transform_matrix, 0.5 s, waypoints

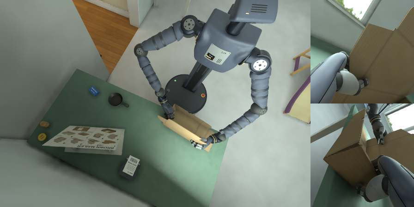R 505 -74 812, 49 15 -86, 9 97 22, 21, tips 14 36 122, 21 72 125, 4 73 125, -12 73 121, -28 72 110. L 586 164 885, 19 -96 -20, -95 -13 -28, 0, tips 16 -40 123, 21 -53 126, 5 -50 125, -12 -47 122, -26 -47 108. Base. Camera 791 -94 1981, -27 -9 -96, -49 87 5
right matrix: -0.868 0.094 0.488 0.505 0.190 0.970 0.152 -0.074 -0.459 0.224 -0.860 0.812; gripper: 0.021; thumb: 0.014 0.036 0.122; index: 0.021 0.072 0.125; middle: 0.004 0.073 0.125; ring: -0.012 0.073 0.121; little: -0.028 0.072 0.110
left matrix: -0.244 -0.951 0.188 0.586 -0.242 -0.128 -0.962 0.164 0.939 -0.280 -0.199 0.885; gripper: 0.000; thumb: 0.016 -0.040 0.123; index: 0.021 -0.053 0.126; middle: 0.005 -0.050 0.125; ring: -0.012 -0.047 0.122; little: -0.026 -0.047 0.108
base: 0.000 0.000 0.000

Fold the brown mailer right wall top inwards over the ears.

right matrix: -0.866 0.093 0.491 0.506 0.221 0.953 0.208 -0.072 -0.449 0.289 -0.846 0.810; gripper: 0.005; thumb: 0.020 0.056 0.114; index: 0.020 0.059 0.122; middle: 0.004 0.067 0.123; ring: -0.012 0.070 0.121; little: -0.028 0.070 0.109
left matrix: -0.235 -0.954 0.185 0.585 -0.246 -0.125 -0.961 0.163 0.940 -0.272 -0.206 0.878; thumb: 0.014 -0.071 0.106; index: 0.019 -0.031 0.114; middle: 0.005 -0.037 0.118; ring: -0.012 -0.044 0.120
